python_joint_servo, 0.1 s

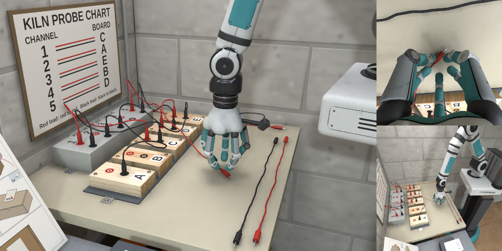R joints -20 30 134 0 16 -20, 398 126 40, 0 0 -100, 77 64 0, 34, tips 0 -25 146, 24 -7 147, 15 20 147, -15 20 146, -24 -8 147. Torso joints 767. Base. Camera 34 858 468, 50 -78 -38, -84 -54 0
arm.servo_j([-0.354, 0.524, 2.336, -0.003, 0.283, -0.341])
arm.gripper.move(0.034)
arm.move_thumb(0.000, -0.025, 0.146)
arm.move_index(0.024, -0.007, 0.147)
arm.move_middle(0.015, 0.020, 0.147)
arm.move_ring(-0.015, 0.020, 0.146)
arm.move_little(-0.024, -0.008, 0.147)
torso.move(0.767)
base.move(0.000, 0.000, 0.000)

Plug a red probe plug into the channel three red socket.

arm.servo_j([-0.358, 0.563, 2.345, 0.001, 0.230, -0.334])
arm.gripper.move(0.033)
arm.move_ring(-0.015, 0.020, 0.147)
arm.move_little(-0.024, -0.007, 0.146)
